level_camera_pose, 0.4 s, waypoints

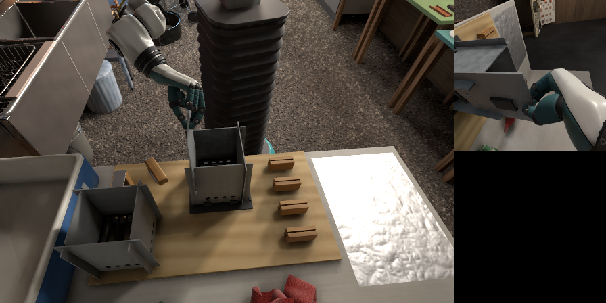R -90 418 420, 11 73 -67, 99 -5 11, 0, tips 15 39 124, 25 51 126, 5 52 125, -10 43 56, -22 41 51. Base. Camera 710, 0 78 63, 100 0 0
R478605355511573433599495511000t500500500i500500500m500500500r500500500l500500500 B500500500

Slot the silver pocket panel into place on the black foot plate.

R478608356511574433599496511000t500517493i496490496m500493496 B501500501
